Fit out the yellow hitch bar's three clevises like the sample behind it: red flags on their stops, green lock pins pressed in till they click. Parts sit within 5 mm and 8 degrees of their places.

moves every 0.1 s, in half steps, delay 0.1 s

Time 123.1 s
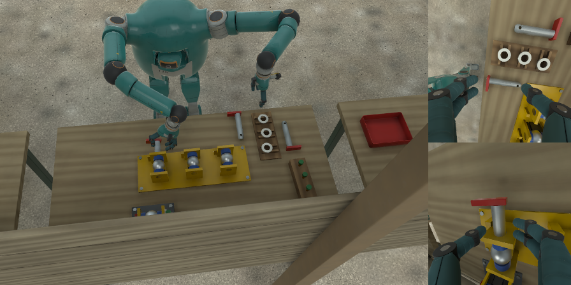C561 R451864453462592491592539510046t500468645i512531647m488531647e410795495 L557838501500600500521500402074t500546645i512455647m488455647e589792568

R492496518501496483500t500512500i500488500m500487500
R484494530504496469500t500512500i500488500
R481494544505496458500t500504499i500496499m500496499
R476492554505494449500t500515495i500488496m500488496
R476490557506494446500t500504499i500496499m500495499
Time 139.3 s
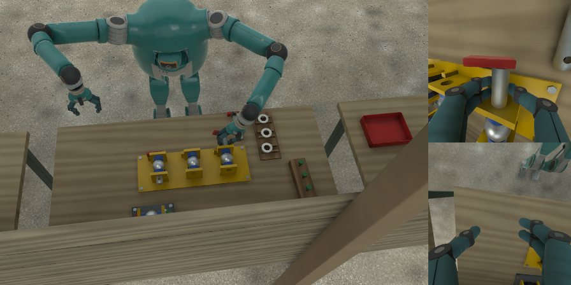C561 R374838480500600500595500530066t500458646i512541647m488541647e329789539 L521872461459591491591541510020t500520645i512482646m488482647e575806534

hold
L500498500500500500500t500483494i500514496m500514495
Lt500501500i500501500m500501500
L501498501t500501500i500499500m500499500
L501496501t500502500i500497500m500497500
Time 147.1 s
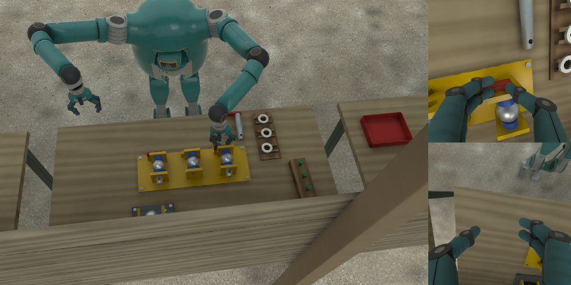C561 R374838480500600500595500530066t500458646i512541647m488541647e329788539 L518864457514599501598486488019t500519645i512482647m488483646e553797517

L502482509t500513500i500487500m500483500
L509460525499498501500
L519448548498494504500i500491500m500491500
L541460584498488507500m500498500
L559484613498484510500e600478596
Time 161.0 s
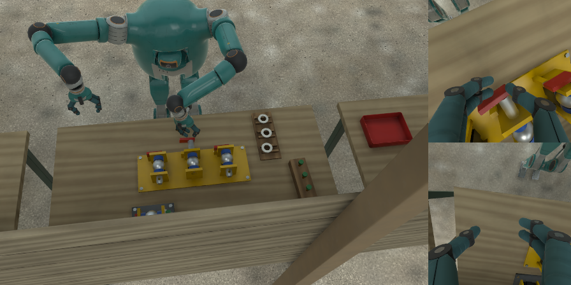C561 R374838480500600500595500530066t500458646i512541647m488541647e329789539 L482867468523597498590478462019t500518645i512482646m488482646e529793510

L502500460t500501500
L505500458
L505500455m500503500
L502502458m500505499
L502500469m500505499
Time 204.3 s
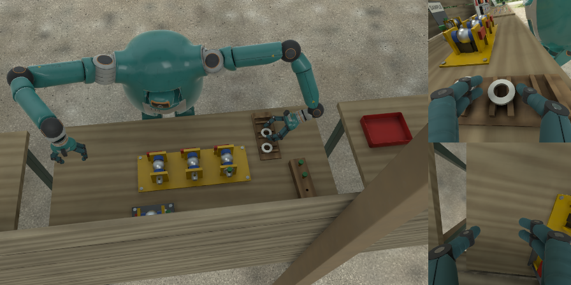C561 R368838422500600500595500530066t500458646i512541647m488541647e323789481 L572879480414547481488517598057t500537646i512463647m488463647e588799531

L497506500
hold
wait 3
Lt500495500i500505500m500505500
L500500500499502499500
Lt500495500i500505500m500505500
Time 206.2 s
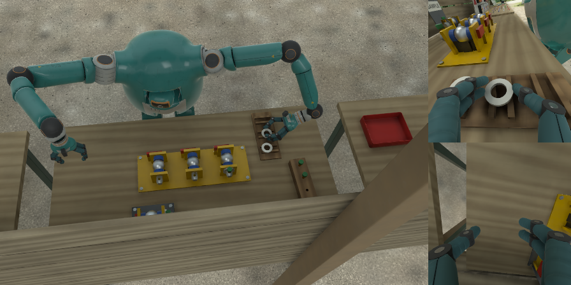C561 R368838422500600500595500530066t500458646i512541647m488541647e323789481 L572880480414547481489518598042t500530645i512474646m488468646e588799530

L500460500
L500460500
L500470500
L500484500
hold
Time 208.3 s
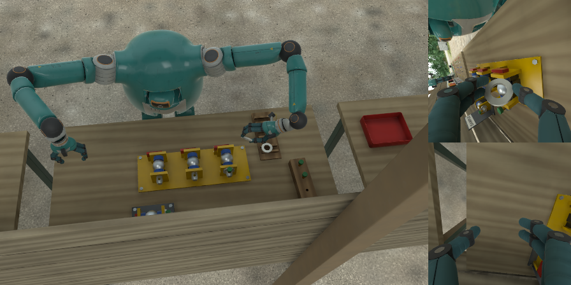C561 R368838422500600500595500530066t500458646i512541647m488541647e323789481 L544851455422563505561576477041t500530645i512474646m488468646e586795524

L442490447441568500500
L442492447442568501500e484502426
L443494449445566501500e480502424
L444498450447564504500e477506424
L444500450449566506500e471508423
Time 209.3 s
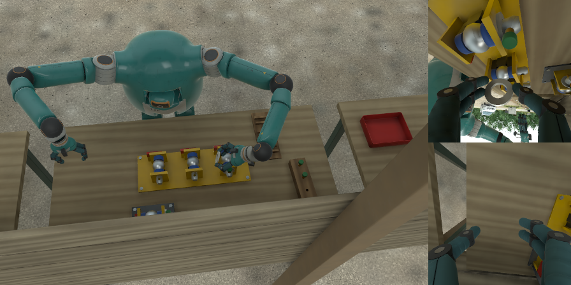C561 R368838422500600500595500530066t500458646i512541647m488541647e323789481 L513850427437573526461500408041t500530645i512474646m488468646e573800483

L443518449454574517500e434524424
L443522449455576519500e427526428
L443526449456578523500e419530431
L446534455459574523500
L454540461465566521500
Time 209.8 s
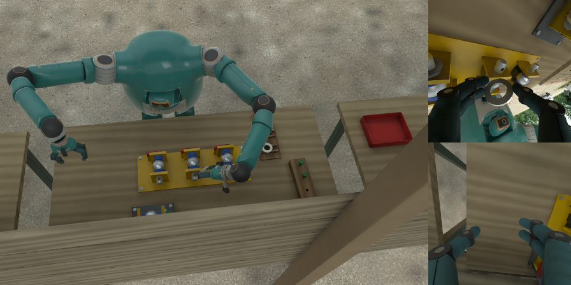C561 R368838422500600500595500530066t500458646i512541647m488541647e323789481 L498855414446576537417459462041t500530645i512474646m488468646e555808463

L466548471472554517500
L480554483484532512500
L493554493493512504500
L500546497497502500500
L500532500
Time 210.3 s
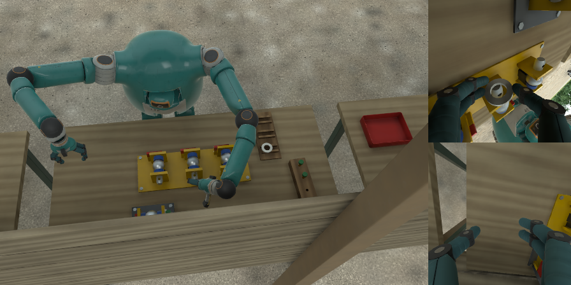C561 R368838422500600500595500530066t500458646i512541647m488541647e323789481 L490867407452577542417445506041t500530645i512474646m488468646e540817455

L500516500
hold
hold
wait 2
L497500506500504500500
L494500514497506500500
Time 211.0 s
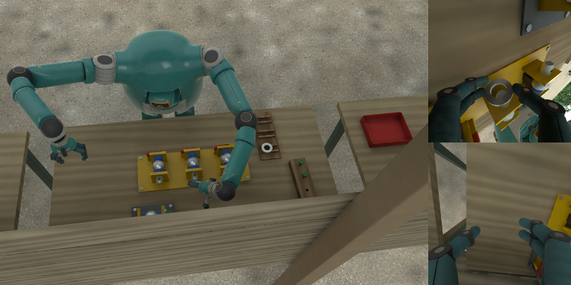C561 R368838422500600500595500530066t500458646i512541647m488541647e323789481 L490872407452578541417445507041t500530645i512474646m488468646e540819454

L492500518
L493500519499504499500
L495500518
L495500518
L496500520
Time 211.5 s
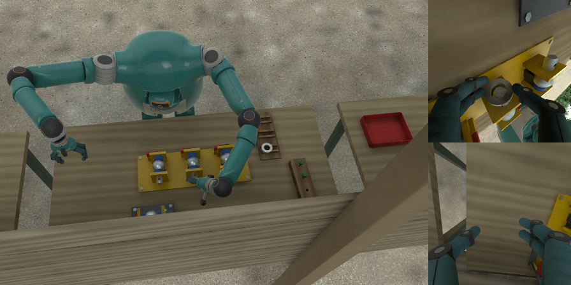C561 R368838422500600500595500530066t500458646i512541647m488541647e323789481 L488872411455579542416446511041t500530645i512474646m488468646e544818456

L498500521
L498500521
L499500520
L498500515
L499500511
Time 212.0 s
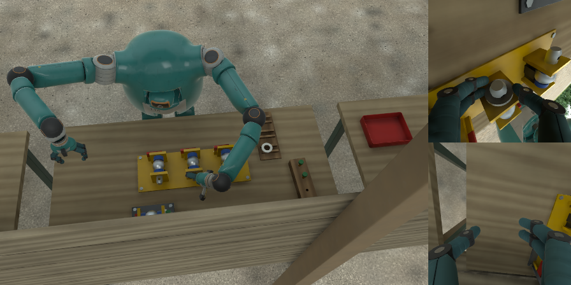C561 R368838422500600500595500530066t500458646i512541647m488541647e323789481 L488872417455579542417446511041t500530645i512474646m488468646e549818459

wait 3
Lt500497500m500506499
Lt500499500m500502500
Lt500501500i500499500m500499500
L500500503t500502500i500498500m500498500
L503500497t500504500i500496500m500497500
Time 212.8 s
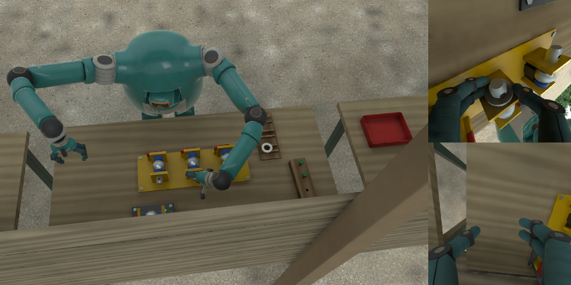C561 R368838422500600500595500530066t500458646i512541647m488541647e323789481 L488872418454579541416446510042t500530645i512474646m488467647e550818459

L505500490501500501500t500505500i500495500m500496500
L505502485503496500500t500506500i500493500
L505502482t500504500i500494501m500499500
hold
L500500497500500500500
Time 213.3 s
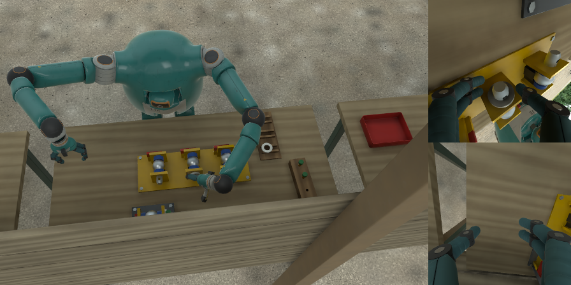C561 R368838422500600500595500530066t500458646i512541647m488541647e323789481 L489872415453578542416446508055t500537645i512466646m488464647e548819458

Li500499500
Li500499500
Lt500496500i500504500m500504500
Lt500488500i500511500m500512500
Lt500498500i500501500m500501500
Lt500491499i500507499m500507499
Lt500496500i500505500m500505500
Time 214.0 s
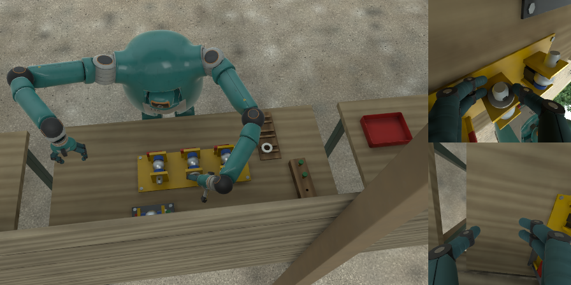C561 R368838422500600500595500530066t500458646i512541647m488541647e323789481 L489872415453578542416446508044t500531645i512470647m488470647e547819458

Li500505500m500505500
Lt500500501i500500501m500501500
Lt500492498i500506498m500506498
Lt500499500i500502500m500502500
Lt500494498i500506498m500505499
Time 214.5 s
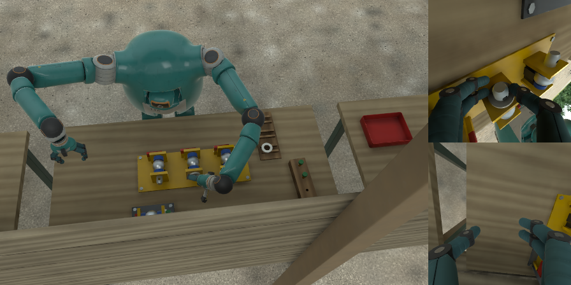C561 R368838422500600500595500530066t500458646i512541647m488541647e323789481 L489872415453578542416446508030t500523645i512476646m488476646e547819458

L501500501t500503501i500499501m500499501
L500500506t500502501
L500500508t500503501
L499500511
L499500511
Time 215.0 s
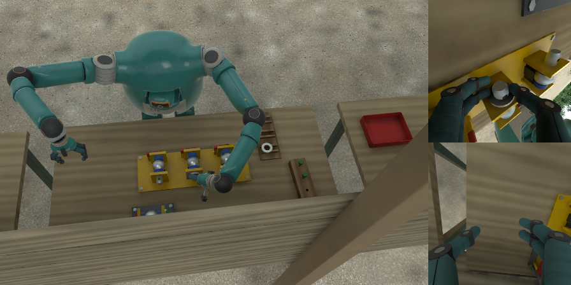C561 R368838422500600500595500530066t500458646i512541647m488541647e323789481 L489872416453578542416446508031t500525645i512477647m488476646e548819458

L498500504
L500500497
L500500494
L500500492
hold
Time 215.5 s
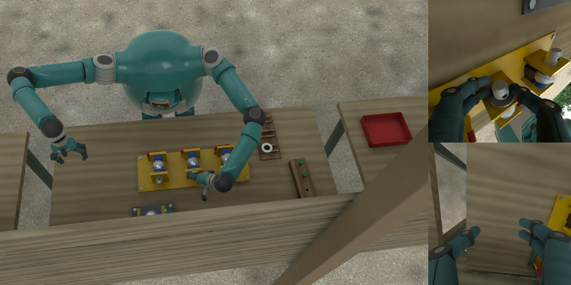C561 R368838422500600500595500530066t500458646i512541647m488541647e323789481 L488872416453578542416446508032t500525645i512477647m488476646e549819459

L500500497
hold
hold
hold
hold
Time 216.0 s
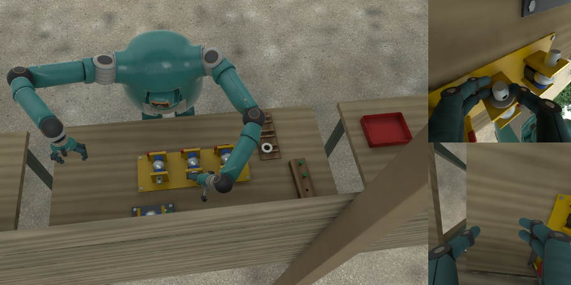C561 R368838422500600500595500530066t500458646i512541647m488541647e323789481 L489872415453578542416446508032t500525645i512477647m488476646e548819458

L504492496t500502500i500497500m500498500
L510482493
L523462493i500498500
L540442494500498497500e514462509
L564426496499492490500
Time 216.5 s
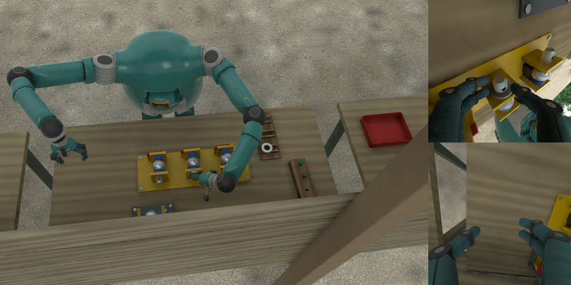C561 R368838422500600500595500530066t500458646i512541647m488541647e323789481 L492866414454578542416446508036t500527645i512474647m488474647e548817458

L582424501498486483500
L599430505498482477500
L612444507498480474500
L621456509497478473500
L624466509496478474500
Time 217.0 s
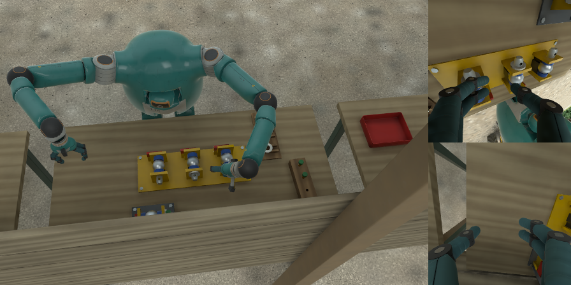C561 R368838422500600500595500530066t500458646i512541647m488541647e323789481 L517849415463586534408462495036t500527645i512474647m488474647e558804466

L627476509496476474500e536468543
L627482506496476474500
L623488508496478477500
L620496508494478478500
L624502509493476477500
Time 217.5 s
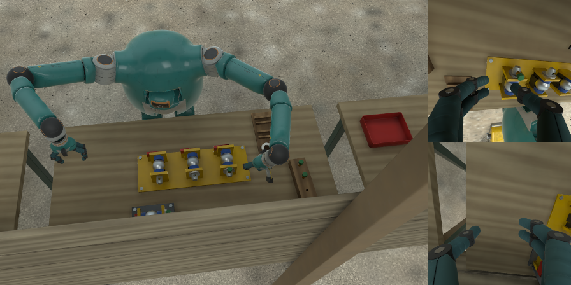C561 R368838422500600500595500530066t500458646i512541647m488541647e323789481 L551844417476594523405482476036t500527645i512474647m488474647e567797477

L627506509490474477500
L627512509490474477500
L626518508490476480500
L626530508488474478500
L621540509488474478500e515508519
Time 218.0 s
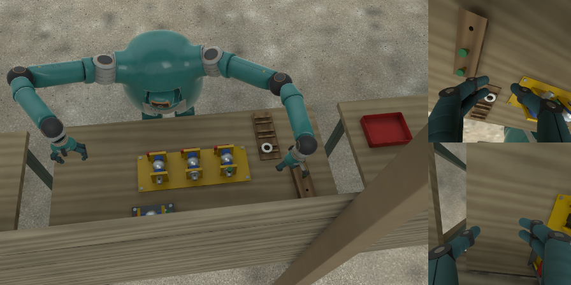C561 R368838422500600500595500530066t500458646i512541647m488541647e323789481 L586847418491599510411497454036t500527645i512474647m488474647e573797485

L602548508490478482500
L578550505491482487500
L545542502493490493500
L517526501496496496500
L503512500
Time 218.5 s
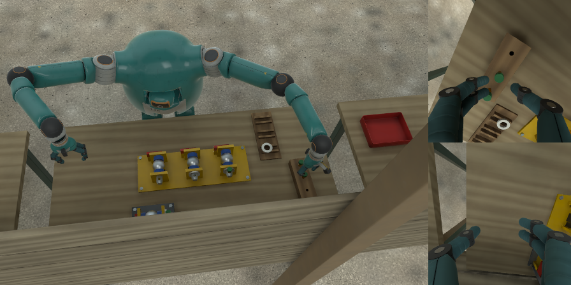C561 R368838422500600500595500530066t500458646i512541647m488541647e323789481 L607858420502600502420503441036t500527645i512474647m488474647e576801488

hold
hold
L499500499
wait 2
L500512500t500497500i500502500m500502500
L499524501t500489497i500509498m500508498
L499536501t500496499i500503499m500503499
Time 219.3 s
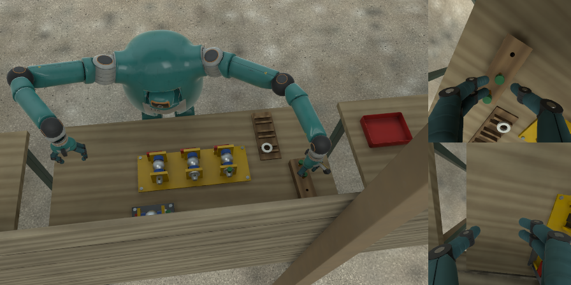C561 R368838422500600500595500530066t500458646i512541647m488541647e323789481 L607860420503600502420503441035t500527645i512474647m488474647e577802488

L499538501t500488496i500510497m500510497
L499532501t500504502i500498501m500498501
L499518499
L500508500
hold
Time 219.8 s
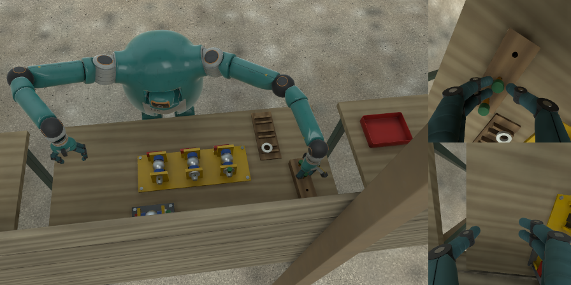C561 R368838422500600500595500530066t500458646i512541647m488541647e323789481 L606868420503600502420503441025t500521645i512480646m488479646e578805489

L500500500
Li500499500
Lt500495500i500504500m500504500
Lt500494500i500505500
Lt500494500m500504500
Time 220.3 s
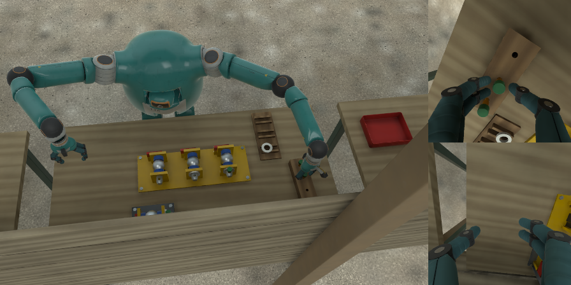C561 R368838422500600500595500530066t500458646i512541647m488541647e323789481 L606869420503600502420503441028t500523646i512478647m488478646e578805489

Lt500494500i500505500m500504500
Lt500494500i500505500m500504500
Lt500494500i500505500m500504500
Lt500499500i500501500m500505500
Lt500493497i500505498m500504499
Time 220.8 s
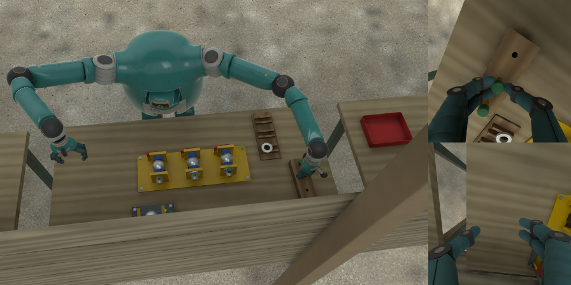C561 R368838422500600500595500530066t500458646i512541647m488541647e323789481 L606869420503600502420503441014t500515646i512484647m488483647e578805489

Lt500480490i500515493m500513494
Lt500470483i500522490m500521490
Lt500477487i500518492m500517492
Lt500477488i500518492m500518492
L500494500i500519492
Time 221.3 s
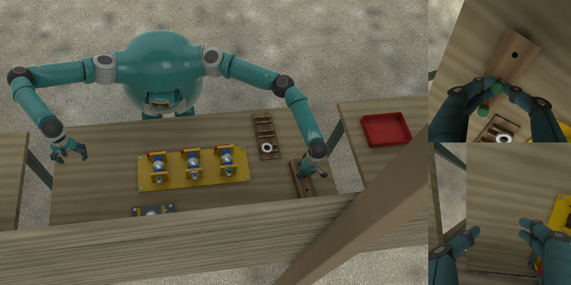C561 R368838422500600500595500530066t500458646i512541647m488541647e323789481 L606869420503600502420503441010t500513645i512486646m488485646e578805489

L500486500t500477488m500519492
L500470500t500476487i500520491m500520491
L497458500500502500500
L482444500500506500500t500475486i500521491m500521491
L460434498500510500500
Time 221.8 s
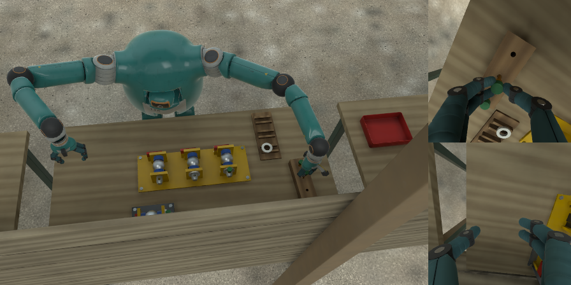C561 R368838422500600500595500530066t500458646i512541647m488541647e323789481 L606863420503600502419503441010t500512645i512486646m488485646e577803489

L432432499500516500500t500474485i500522490m500522490
L407438498501522501500t500473484i500523489m500523489
L388448499501526501500t500470482i500525488m500525488
L376456496501526501500e497474506
Re501494501 L373464499500526500500e490474498
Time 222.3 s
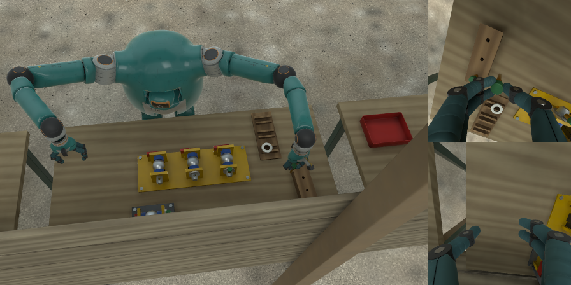C561 R368838422500600500595500530066t500458646i512541647m488541647e323789481 L586847420503600501411503455010t500512645i512486646m488485646e578795493

L374472498499526501500t500471482e488478489
L373484499501526501500
L367480496501526501500
L368488498501526501500
L373492496500526503500
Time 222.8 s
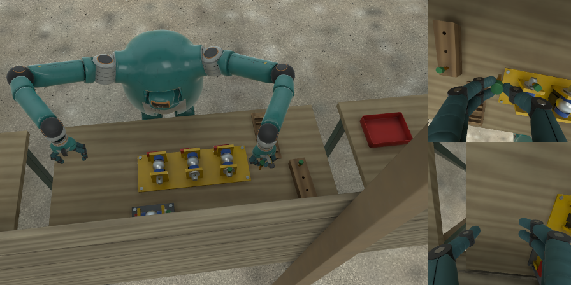C561 R368838422500600500595500530066t500458646i512541647m488541647e323788481 L552839419504600501403504478010t500512644i512486646m488485646e574790489

L371494498500526503500e463486453
L367498499501526501500e452486447
L370502499500526500500e448490445
L374506498500526500500e443498443
L374512498501526501500e435496443
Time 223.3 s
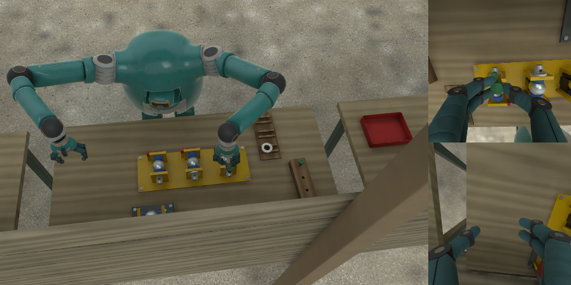C561 R368838422500600500595500530066t500458646i512541647m488541647e323788481 L517838419504600500400504502010t500512644i512486646m488485646e563787476

L376518496500526503500
L401524498499520501500
L432532499500514500500
L467528500
L492522500
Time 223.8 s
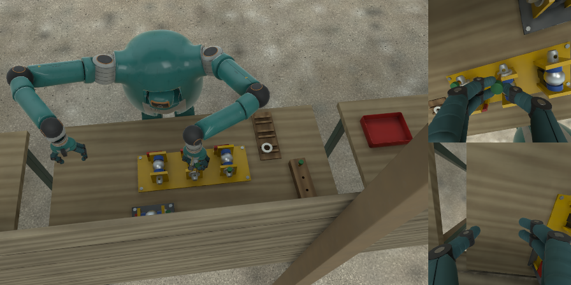C561 R368838422500600500595500530066t500458646i512541647m488541647e323788481 L489844419504600499403504522010t500512644i512486646m488485646e547788463

L500512500
hold
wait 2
Lt500471483m500526487
hold
hold
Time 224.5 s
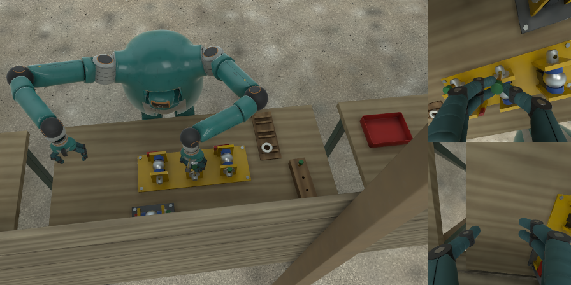C561 R368838422500600500595500530066t500458646i512541647m488541647e323788481 L487847418503600499403503523010t500512644i512486646m488485646e547790462

L497504500500500497500
L497510500499500493500
L496516501499500493500
L496520501499500493500
L497522500
L500520500
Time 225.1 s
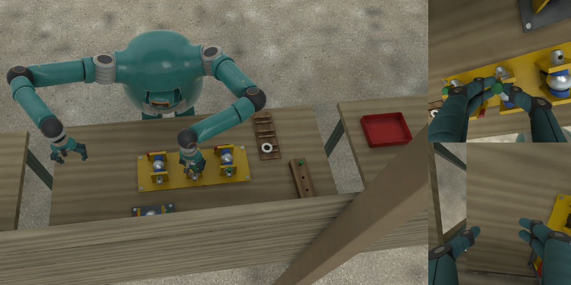C561 R368838422500600500595500530066t500458646i512541647m488541647e323788481 L487850419508600499403508523010t500512644i512486646m488485646e545790461

L500522500
L500524500
L500528500
L500532500
L500530500
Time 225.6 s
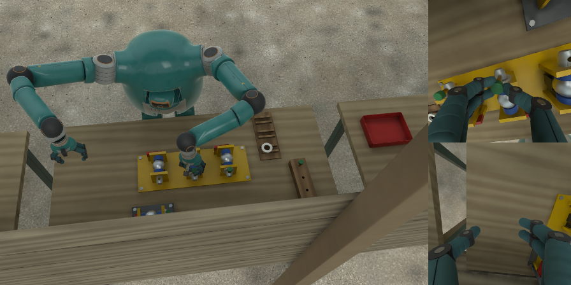C561 R368838422500600500595500530066t500458646i512541647m488541647e323788481 L487856418509600499403509523010t500512644i512486646m488485646e545793460

L500524500
L500518500
L500512500
hold
hold
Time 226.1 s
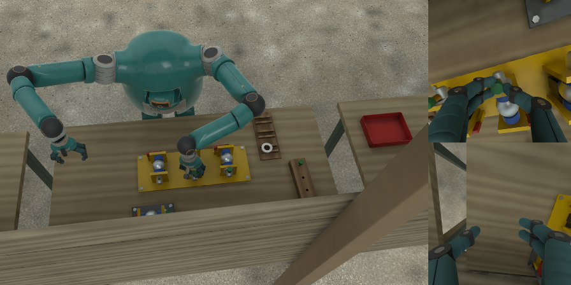C561 R368838422500600500595500530066t500458646i512541647m488541647e323788481 L487862418509600499403509523009t500512644i512486646m488485646e545796459

hold
L501508501
L501514501
L500522500t500472484m500526487
L501528501
L503530500t500470482m500524489
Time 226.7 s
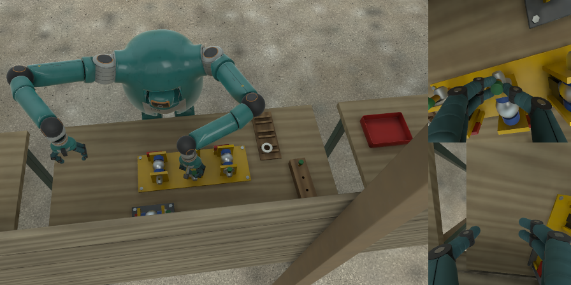C561 R368838423500600500595500530066t500458646i512541647m488541647e323788481 L486863419509600498403509523009t500512644i512486646m488485646e545797459

L503532500
L503530500
L503526500
L503516500
L503506500
L503500500
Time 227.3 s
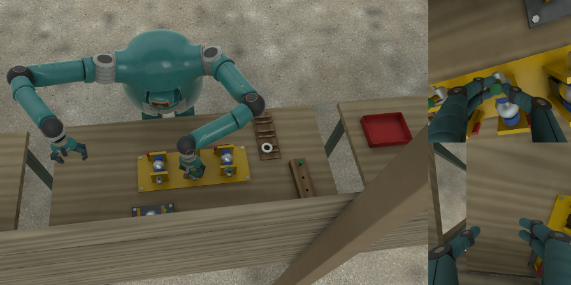C561 R368838422500600500595500530066t500458646i512541647m488541647e323788481 L486863419509600498403509523009t500511644i512486646m488484645e545797459

L503494500
L501490499
L501490499
hold
hold
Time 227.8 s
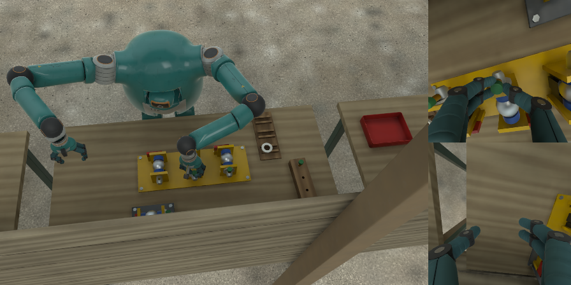C561 R368838422500600500595500530066t500458646i512541647m488541647e323788481 L487862419509600499403509523009t500512644i512486646m488484646e545797459

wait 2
L500496500t500482492i500514495m500514495
L500498500t500498500i500501500m500501500e497492500
Lt500501500i500499500m500499500
L500498500t500502499i500498499m500498499
Lt500503499i500497499m500497499
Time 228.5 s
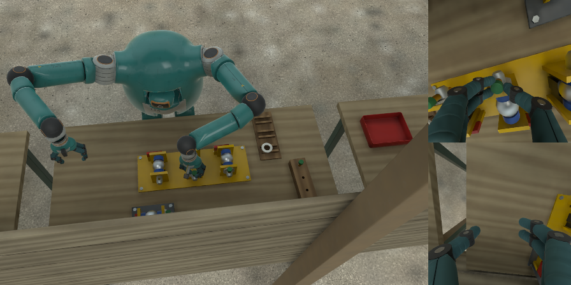C561 R368838422500600500595500530066t500458646i512541647m488541647e323788481 L487862419509600499403509523014t500514646i512484647m488482647e545796459

Lt500507500i500494500m500493500
Lt500509500i500493500m500493500
Li500495500m500497500
Lt500503500i500498500
hold
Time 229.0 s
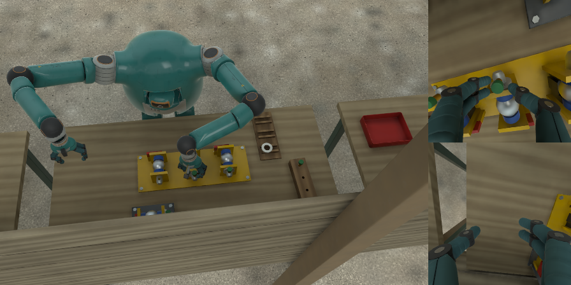C561 R368838422500600500595500530066t500458646i512541647m488541647e323788481 L487862418509600499403509523030t500524645i512477646m488476646e545795459

L500502500
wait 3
L501486501t500510500i500491500m500491500
L503470503500496500500t500518500i500483500m500483500
L514454506498478507500t500518500
L526450511497456511500t500510500m500490500
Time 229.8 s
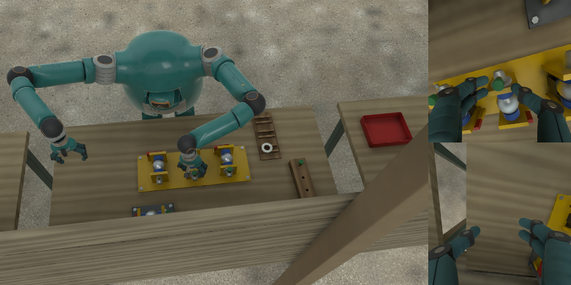C561 R368838422500600500595500530066t500458646i512541647m488541647e323788481 L487859419509600499403509522044t500532645i512470647m488470646e545794460

L543458518495434518500
L553470525496420522500
L560480527499414525500e576488569
L560484527503412527500
L560488527509412527500
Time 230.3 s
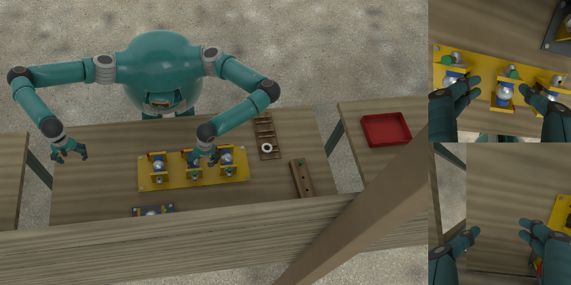C561 R368838422500600500595500530066t500458646i512541647m488541647e323788481 L498849424493600496408491463064t500541645i512461646m488460646e561790473

L561492529511414527500
L562492527514414528500
L562494527518416529500
L561496529522418531500
L561498529525418531500
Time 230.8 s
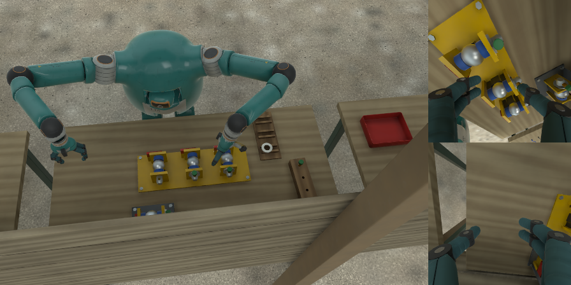C561 R368838422500600500595500530066t500458646i512541647m488541647e323788481 L514846431471595491467482407064t500541645i512461646m488460646e578791495

L562500527528418531500
L562502527532420533500
L562504527535422533500
L561506529539426535500
L565508530543424536500
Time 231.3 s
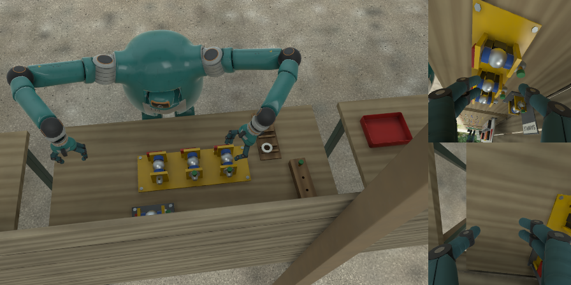C561 R368838422500600500595500530066t500458646i512541647m488541647e323788481 L530846439451586487542510410064t500541645i512461646m488460646e585793516

L565510530548424538500
L565512530550428538500
L562512527552434537500
L561514526555438537500
L558518526556442538500
